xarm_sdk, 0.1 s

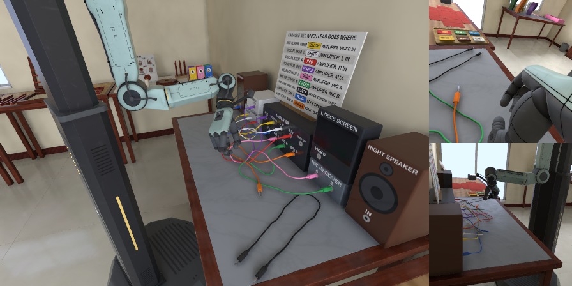R 269 -288 895, 9 -31 -95, -97 -25 0, 12, tips 22 35 129, 23 78 131, 8 53 89, -13 48 80. Base. Camera -218 -753 1310, 57 66 -49, 73 -68 -6
arm.set_servo_cartesian([268.9, -288.4, 894.6, -179.8, -19.0, -75.4])
arm.set_gripper_position(85)
arm.move_thumb(22.3, 34.7, 128.7)
arm.move_index(23.2, 78.0, 130.8)
arm.move_middle(7.7, 52.7, 89.2)
arm.move_ring(-13.4, 48.4, 79.7)
base.move(0.0, 0.0, 0.0)

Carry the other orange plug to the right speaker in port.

arm.set_servo_cartesian([273.4, -288.8, 893.0, -180.2, -18.9, -75.4])
arm.set_gripper_position(87)
arm.move_thumb(22.4, 34.2, 128.6)
arm.move_index(23.1, 78.1, 130.8)
arm.move_middle(7.8, 52.5, 89.2)
arm.move_ring(-13.3, 48.4, 79.8)
base.move(39.4, -0.9, -2.7)
